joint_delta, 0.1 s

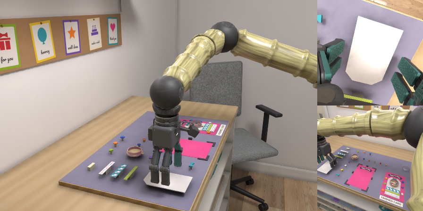R joints 109 0 76 90 110 77 -93, 630 285 60, 0 0 -100, 2 100 0, 94. Torso joints 540. Camera 395 978 498, 33 -89 -31, -94 -35 -1

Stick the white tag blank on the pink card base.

R497500498501497497501500
